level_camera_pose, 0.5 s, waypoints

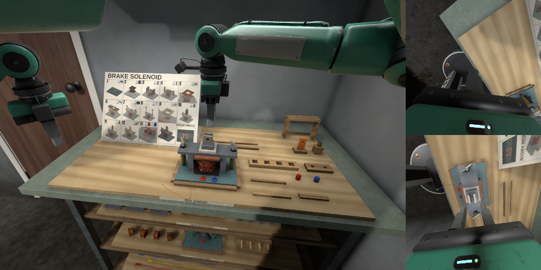R 25 237 496, -1 100 1, 13 -1 99, 34. L -401 270 432, 1 100 1, 75 -1 66, 0. Base. Camera 448, 0 50 86, 100 0 0
R506559374499600501513499599034 L400567358501600501575499566000 B500500500

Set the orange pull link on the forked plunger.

R532560382499600500513500599031 L400567358500600501575499566000
